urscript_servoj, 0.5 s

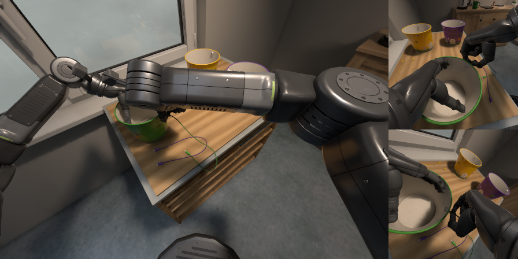R joints 114 -6 -87 86 59 -93 105, 536 159 127, 2 16 -99, 98 -19 -1, 0, tips 18 37 106, 19 53 108, 6 46 62, -10 43 56, -22 42 51. L joints 78 60 -47 89 113 -76 -3, 541 249 118, -35 -45 -82, -79 61 0, 96, tips 13 12 121, 21 -122 113, 5 -120 115, -12 -123 111, -28 -116 93. Torso joints 106. Base. Head 9 34. Camera 228 16 462, 61 12 -78, 14 -99 -4
servoj([1.9853, -0.0976, -1.5147, 1.5076, 1.0241, -1.6213, 1.8293]) # right
rq_move(255) # right
set_thumb([0.018, 0.037, 0.106]) # right
set_index([0.019, 0.053, 0.108]) # right
set_middle([0.006, 0.046, 0.062]) # right
set_ring([-0.010, 0.043, 0.056]) # right
set_little([-0.022, 0.042, 0.051]) # right
servoj([1.3638, 1.0454, -0.8178, 1.5602, 1.9809, -1.3249, -0.0459]) # left
rq_move(0) # left
set_thumb([0.013, 0.012, 0.121]) # left
set_index([0.021, -0.122, 0.113]) # left
set_middle([0.005, -0.120, 0.115]) # left
set_ring([-0.012, -0.123, 0.111]) # left
set_little([-0.028, -0.116, 0.093]) # left
set_torso([0.106])
set_base([0.000, 0.000, 0.0000])
set_head([0.1486, 0.6010])

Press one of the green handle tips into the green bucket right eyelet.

servoj([1.9887, -0.1134, -1.5103, 1.4841, 1.0240, -1.6202, 1.8208]) # right
rq_move(254) # right
set_thumb([0.019, 0.050, 0.099]) # right
set_index([0.021, 0.041, 0.101]) # right
set_little([-0.022, 0.042, 0.050]) # right
servoj([1.3558, 1.0480, -0.8185, 1.5655, 1.9801, -1.3164, -0.0474]) # left
set_thumb([0.015, 0.030, 0.112]) # left
set_index([0.021, -0.124, 0.112]) # left
set_middle([0.004, -0.124, 0.113]) # left
set_ring([-0.013, -0.126, 0.109]) # left
set_little([-0.029, -0.121, 0.088]) # left
set_base([0.000, 0.000, 0.0001])
